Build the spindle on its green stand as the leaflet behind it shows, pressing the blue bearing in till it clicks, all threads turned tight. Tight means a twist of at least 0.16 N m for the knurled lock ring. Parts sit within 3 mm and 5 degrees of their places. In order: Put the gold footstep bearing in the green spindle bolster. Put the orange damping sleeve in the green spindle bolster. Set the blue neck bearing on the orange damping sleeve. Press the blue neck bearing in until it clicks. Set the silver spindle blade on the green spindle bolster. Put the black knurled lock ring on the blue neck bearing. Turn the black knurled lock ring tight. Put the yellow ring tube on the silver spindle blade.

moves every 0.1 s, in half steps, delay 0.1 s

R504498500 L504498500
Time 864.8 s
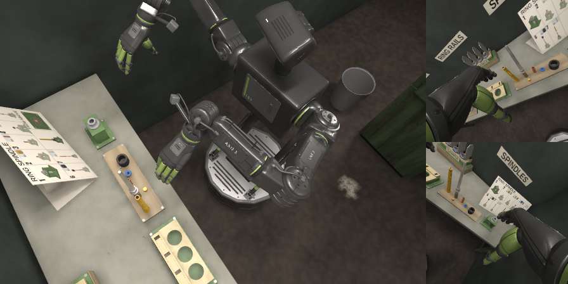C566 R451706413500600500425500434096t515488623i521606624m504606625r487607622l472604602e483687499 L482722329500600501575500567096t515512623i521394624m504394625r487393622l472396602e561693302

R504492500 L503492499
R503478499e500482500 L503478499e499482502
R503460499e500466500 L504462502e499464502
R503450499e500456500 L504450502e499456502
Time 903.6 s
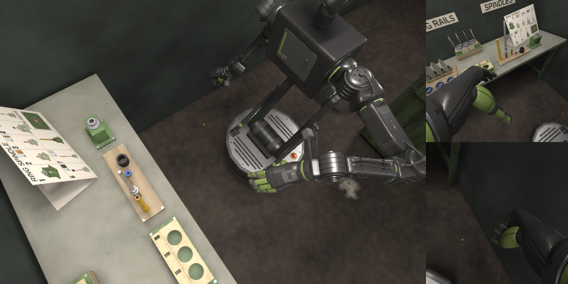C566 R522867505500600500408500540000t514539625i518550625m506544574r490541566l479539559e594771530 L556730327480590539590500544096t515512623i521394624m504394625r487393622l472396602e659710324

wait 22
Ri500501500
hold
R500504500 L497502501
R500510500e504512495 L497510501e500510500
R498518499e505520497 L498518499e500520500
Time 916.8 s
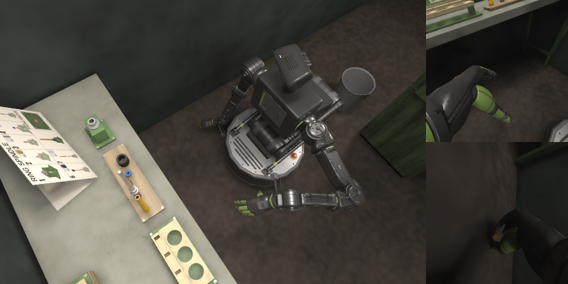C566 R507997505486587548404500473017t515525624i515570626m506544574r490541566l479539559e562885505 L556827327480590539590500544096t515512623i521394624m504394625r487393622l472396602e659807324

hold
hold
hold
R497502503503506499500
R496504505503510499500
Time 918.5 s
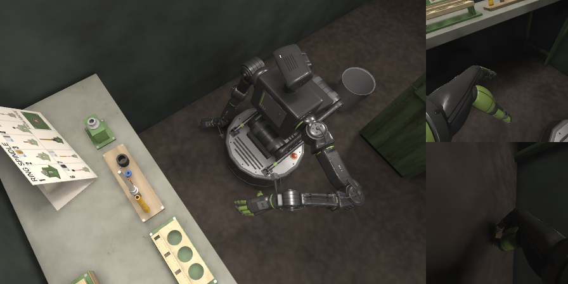C566 R507998505489586549403500478004t515533625i515559627m506544574r490541566l479539559e560885502 L556827327480590539590500544096t515512623i521394624m504394625r487393622l472396602e659807324

Ri502488495m500500497r500500497l501500497
R498494499t501507498i501493498m500500497r500500497l501501497
R498484499m500500497r500500497
R499470502t499498502i499503502m500500504r500500504l500499504
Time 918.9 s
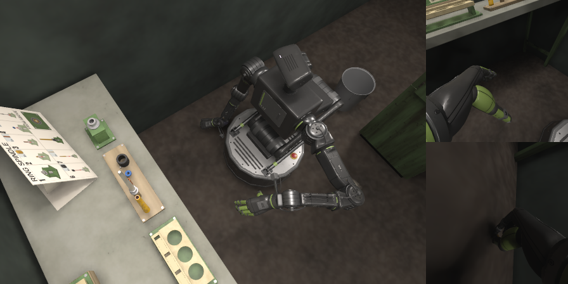C566 R507998505489586549403500478000t516540622i517551623m506544571r490541562l479540556e561885503 L556827327480590539590500544096t515512623i521394624m504394625r487393622l472396602e659807324

R499458504500502500500t499499502i499501502
R499450504t500501501i500500501
R498448501t500504500i500498500
R497466501
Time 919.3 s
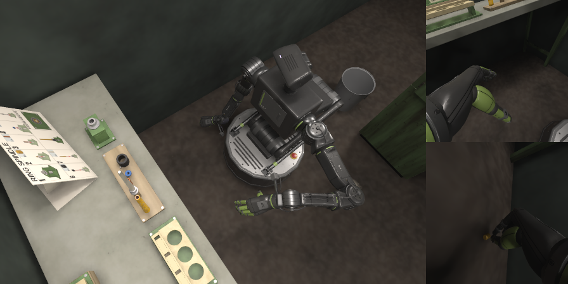C566 R507989506490587549402501478000t515538624i516552626m506544574r490540566l479539560e569883513 L556827327480590539590500544096t515512623i521394624m504394625r487393622l472396602e659807324

Rt500505498i501494498m500500499r500500499l500501499
Rt501510497i502488496m500500497r500500497l500500498
Rt501507497i502491497l501500497
R500500500498502499500t501503499i501496499m500500498l501500498
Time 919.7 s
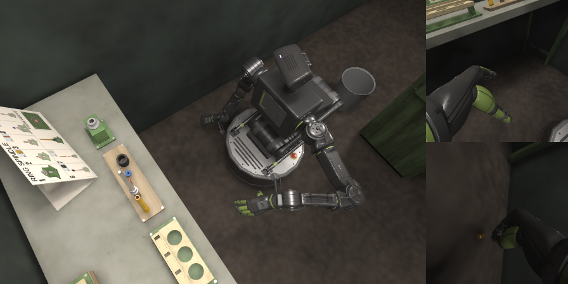C566 R507985506490587549402501478000t515540624i517551625m506544573r490541565l479539559e571881516 L556827327480590539590500544096t515512623i521394624m504394625r487393622l472396602e659807324

R499502504491512501500t500497500i499503500l501501500
R498504508485522502500t500487500i498516501m500500502r500500502l500500501
R498506508482526503500t500482500i498522500m500500503l500500502
R498506506482526503500t500485500i499519499r500500502
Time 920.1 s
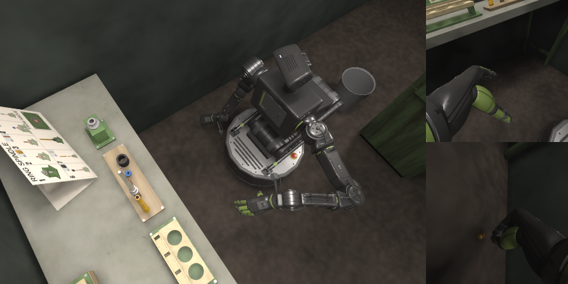C566 R507986506493589544401499487000t515536624i516555626m506544572r490540564l479539558e572881516 L556827327480590539590500544096t515512623i521394624m504394625r487393622l472396602e659807324

R498506508482526503500
R498506508482526503500l500500501
R500508506482526503500
R500508506482526503500t500499500
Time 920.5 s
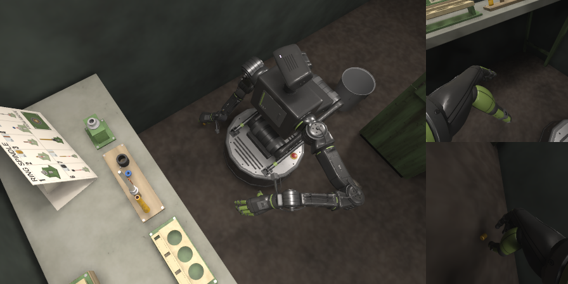C566 R507987507498595533400495507022t515521624i515573625m506544574r490540566l479539559e572882514 L556827327480590539590500544096t515512623i521394624m504394625r487393622l472396602e659807324

R498506508483526501500
R498506508483526501500
R498506508482526503500
R500506508482526503500
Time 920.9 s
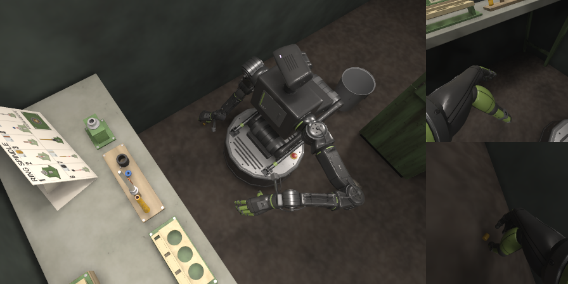C566 R507989508501598519404496527023t515520624i515574625m506544574r490540566l479539560e572882513 L556827327480590539590500544096t515512623i521394624m504394625r487393622l472396602e659807324

R500506508482526503500
R500510508482524503500
R498520506485520502500
R499528504489516501500
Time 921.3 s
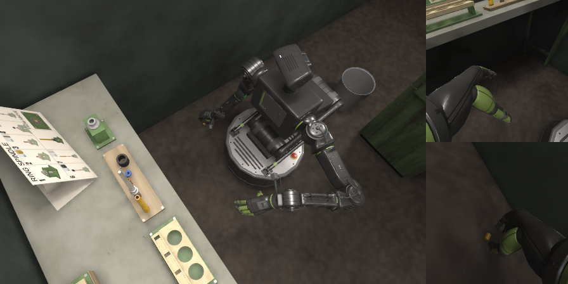C566 R507991510501600505411498546023t515520624i515574625m506544574r490540566l479539560e573883511 L556827327480590539590500544096t515512623i521394624m504394625r487393622l472396602e659807324

R502530501494508500500
R503528499
R501522498
R500516500
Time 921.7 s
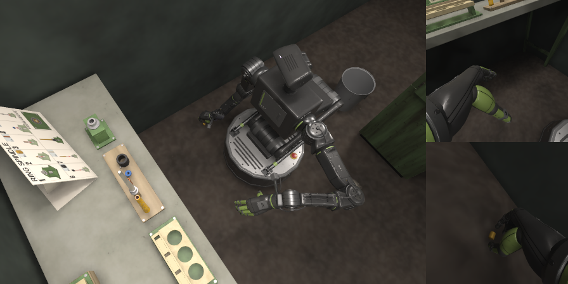C566 R507997510500600500415500552023t515520624i515574625m506544574r490540566l479539560e567885506 L556827327480590539590500544096t515512623i521394624m504394625r487393622l472396602e659807324

R500508500
hold
hold
hold
hold
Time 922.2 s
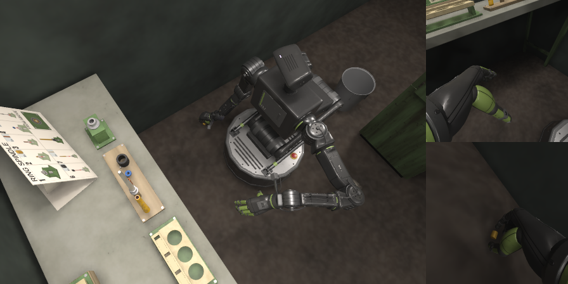C566 R506999510500600500415500552023t515520624i515573625m506544574r490540566l479539560e565885504 L556827327480590539590500544096t515512623i521394624m504394625r487393622l472396602e659807324

Rt500505500i500495500
hold
Ri500495500
Rt500504500i500494500
Ri500494500
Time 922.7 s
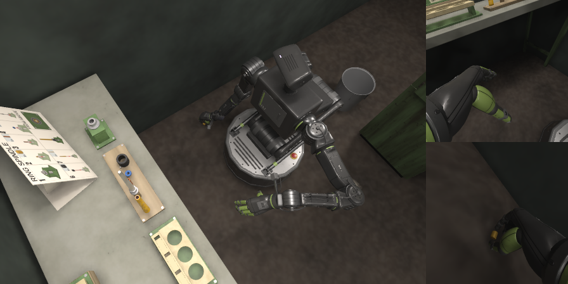C566 R506999510500600500415500552017t515525624i515570626m506544574r490540566l479539560e565885504 L556827327480590539590500544096t515512623i521394624m504394625r487393622l472396602e659807324

Rt500504500i500493499
Rt500504500i501492499
Rt500504500
Rt500503500i500495500
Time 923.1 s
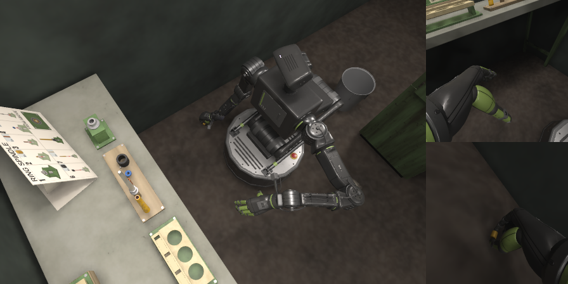C566 R506999510500600500415500552009t515530624i515563625m506544574r490540566l479539560e565885504 L556827327480590539590500544096t515512623i521394624m504394625r487393622l472396602e659807324

Rt500504500i500496500
Rt500501500i500498500
Rt500506498i501494498m500500499r500500499l500500499
Rt501510496i502489496m500500497r500500497l500500497
Rt501512496i502488496l501500497
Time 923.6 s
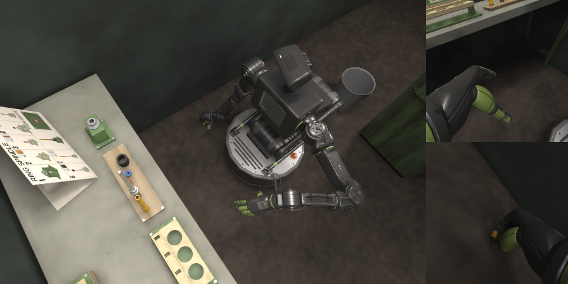C566 R506999510500600500415500552007t515531625i515562626m506544574r490540566l479539560e565885504 L556827327480590539590500544096t515512623i521394624m504394625r487393622l472396602e659807324

R500498500t501512497i502488496m500500497r500500497
R500488500t501512497m500500497r500500497l501501497
R497472501m500500497
R494448500502500501500m500500497r500500497l500500498e543486545
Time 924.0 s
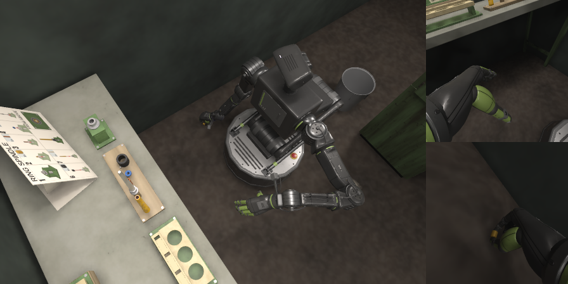C566 R507998510500600500415500552005t515532624i516560625m506544570r490540562l479539556e566885505 L556827327480590539590500544096t515512623i521394624m504394625r487393622l472396602e659807324

R492428500m500500497r500500497l500500498e546478560
R492416498500500500500e543474564
R492416498m500500497r499501498l500501498e537472555
R493426496e526476544
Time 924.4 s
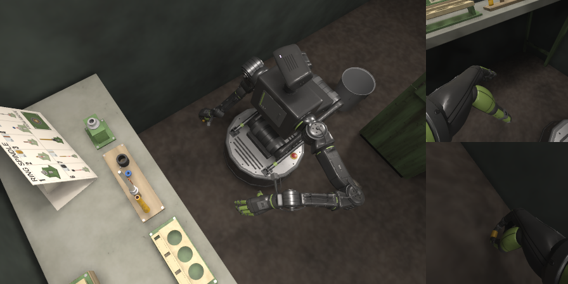C566 R505984509500600501415500552005t515533624i516560625m507544567r491540558l479540553e576881517 L556827327480590539590500544096t515512623i521394624m504394625r487393622l472396602e659807324

R492444498m500500497e515482532
R496470499m500501498r500501499l500501499
R497490501
hold
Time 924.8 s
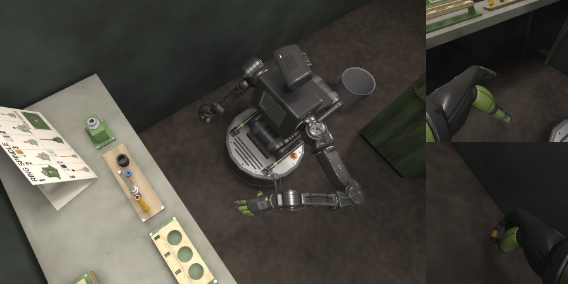C566 R505972508500600500414500552005t515533624i516560625m507545563r490541557l479541552e580877524 L556827327480590539590500544096t515512623i521394624m504394625r487393622l472396602e659807324

Rr500501499
hold
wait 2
R500496500 L498496499
R500490500e500490500 L498490499e500490500
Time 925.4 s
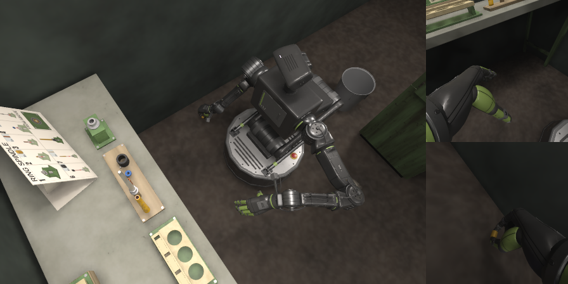C566 R504971508500600500414500552005t515533624i516560625m507545563r490542556l478542551e580877524 L556827327480590539590500544096t515512623i521394624m504394625r487393622l472396602e659807324

R500482500e499480497 L498482499e502480501
R498476499e499474497 L498476499e502474501
R500472500e500470500 L498470499e502470501
R500466500e500464500 L500464500e502464501
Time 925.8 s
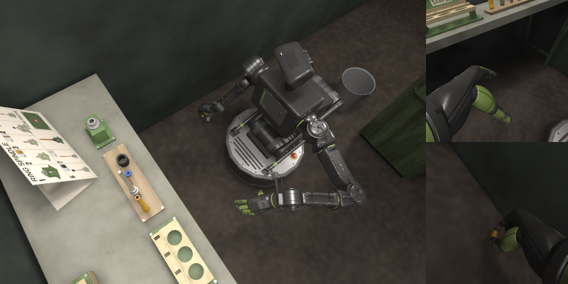C566 R504967508500600500414500552005t515533624i516560625m507545563r490542556l478542551e580873524 L556823327480590539590500544096t515512623i521394624m504394625r487393622l472396602e659804324

R500458500e500460500 L499458502e500460500
R500452500e501456503 L497454501e498458499
R500448500e505454506 L498448499e496456499
R498452499e503456503 L498450499e498456499
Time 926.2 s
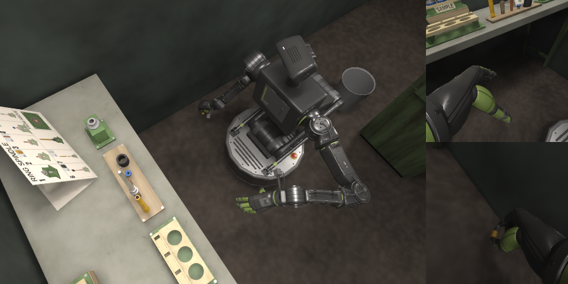C566 R505957508500600500414500552005t515533624i516560625m507545563r490542556l478542551e580864524 L556813327480590539590500544096t515512623i521394624m504394625r487393622l472396602e659795324

R500456500e501458503 L498454499e500458500
R500458500e502458501 L498458499e500458500
R500460500e500460500 L498460499e500460500
R500462500e500460500 L498462499e502460501
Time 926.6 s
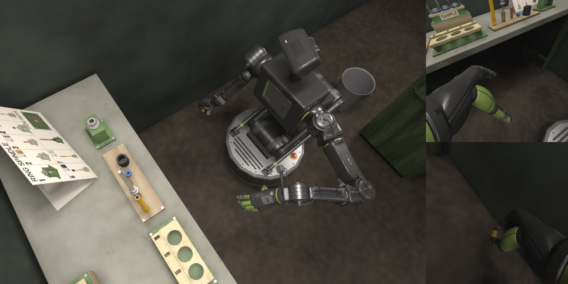C566 R504947508500600500414500552005t515533624i516560625m507545563r490542556l478542551e581855525 L556803327480590539590500544096t515512623i521394624m504394625r487393622l472396602e658786324

R500462500e500460500 L498462499e500460500
R500462500e500460500 L498462499e502460501
R500458500e500460500 L497460501e500460500
R498460499e500460500 L497460501e500460500
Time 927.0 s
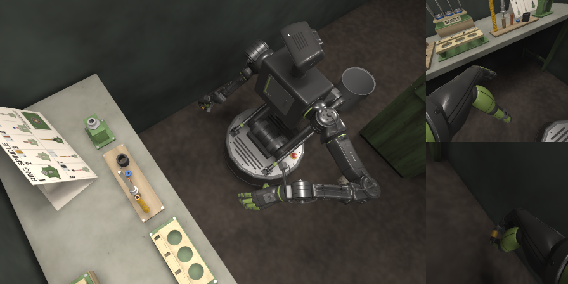C566 R505939508500600500414500552005t515533624i516560625m507545563r490542556l478542551e581846525 L556795327480590539590500544096t515512623i521394624m504394625r487393622l472396602e658777324

R499462502e500460500 L498460499e500460500
R500462500e501460498 L498462499e500462500
R500458500e500458500 L498458499e500460500
R498458499e500458500 L498458499e500458500
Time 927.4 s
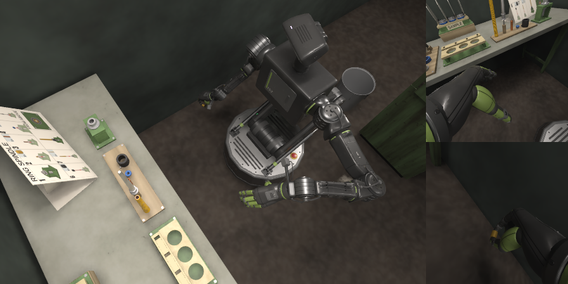C566 R505930508500600500414500552005t515533624i516560625m507545563r490542556l478542551e581837525 L556786327480590539590500544096t515512623i521394624m504394625r487393622l472396602e658768324

R497460501e500460500 L498458499e500458500
R500462500e500462500 L498460499e500460500
R500460500e500462500 L498462499e500462500
R500460500e500460500 L498462499e500462500
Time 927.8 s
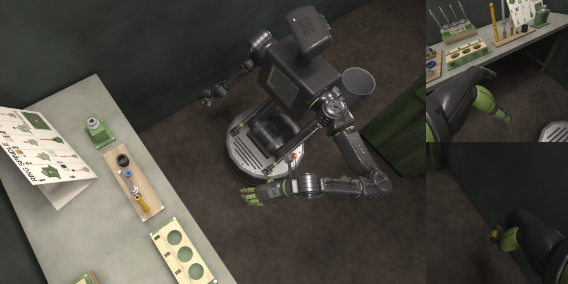C566 R505922508500600500414500552005t515533624i516560625m507545563r490542556l478542551e581828525 L556778327480590539590500544096t515512623i521394624m504394625r487393622l472396602e658759324

R498458499e500458500 L497458501e500460500
R498460499e500460500 L497458501e500458500
R498460499e500460500 L498460499e500460500
R500462500e500460500 L498462499e502462501
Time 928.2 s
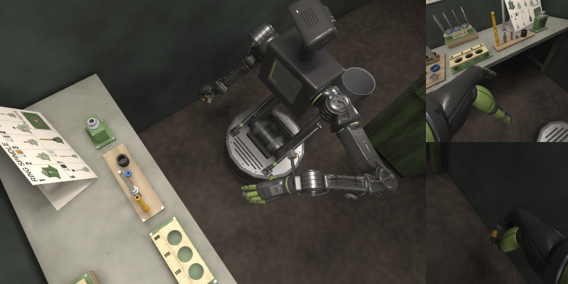C566 R504913508500600500414500552005t515533624i516560625m507545563r490542556l478542551e581819525 L556769327480590539590500544096t515512623i521394624m504394625r487393622l472396602e658750324

R500460500e500460500 L498460499e500460500
R500460500e500460500 L498460499e500460500
R499458502e500460500 L497458501e500460500
R500458500e500460500 L497458501e500460500
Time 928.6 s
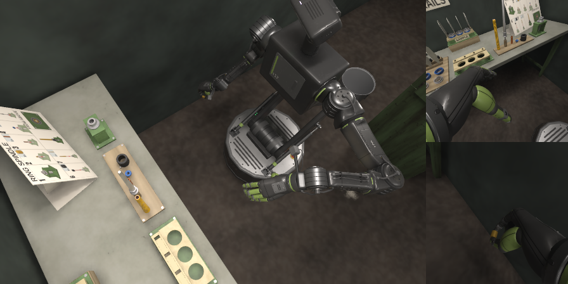C566 R505904508500600500414500552005t515533624i516560625m507545563r490542556l478542551e581811525 L556760327480590539590500544096t515512623i521394624m504394625r487393622l472396602e658742324

R498458499e500460500 L498458499e500458500
R498460499e500460500 L500460500e500460500
R500462500e498460499 L500460500e502460501
R500460500e500460500 L497460501e500460500
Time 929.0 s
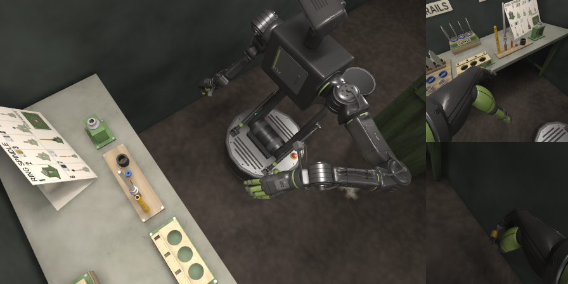C566 R504894508500600500414500552005t515533624i516560625m507545563r490542556l478542551e581802525 L556750327480590539590500544096t515512623i521394624m504394625r487393622l472396602e659733324

R498460499e500460500 L497458501e500460500
R500458500e500460500 L498458499e500460500
R499458502e500458500 L498458499e500460500
R499460502e500458500 L497460501e500460500
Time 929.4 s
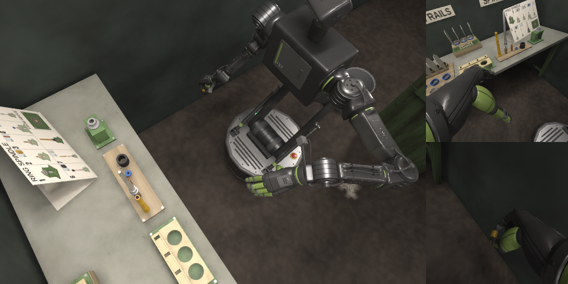C566 R505887508500600500414500552005t515533624i516560625m507545563r490542556l478542551e581793525 L556742327480590539590500544096t515512623i521394624m504394625r487393622l472396602e659724324

R498462499e499460497 L499460502e502458501
R498464499e499460497 L500462500e502458501
R500468500e497462495 L498468499e504460501
R500476500e497470495 L497476501e502470501
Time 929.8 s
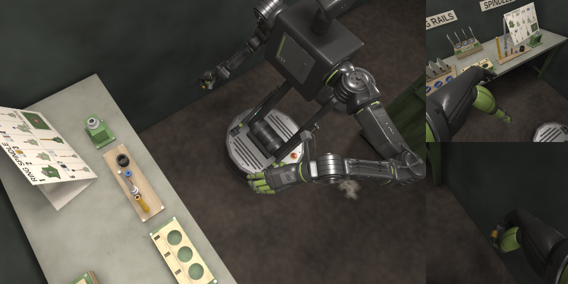C566 R504877509500600500414500552005t515533624i516560625m507545563r490542556l478542551e580784524 L556733327480590539590500544096t515512623i521394624m504394625r487393622l472396602e659715324

R498482499e499482497 L499482502e500482500
R500490500e502492501 L500488500e500492500
R500494500e501498503
hold
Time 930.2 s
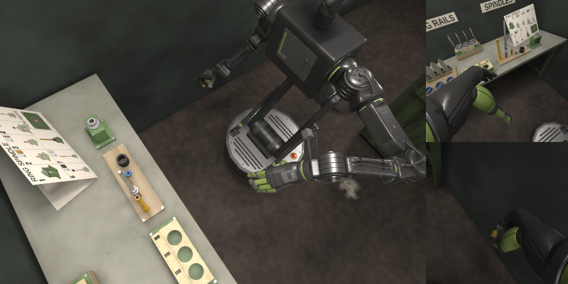C566 R505875508500600500414500552005t515533624i516560625m507545563r490542556l478542551e580779523 L556730327480590539590500544096t515512623i521394624m504394625r487393622l472396602e659710324

hold
hold
R498498499 L497498501
R494498492
R489496480
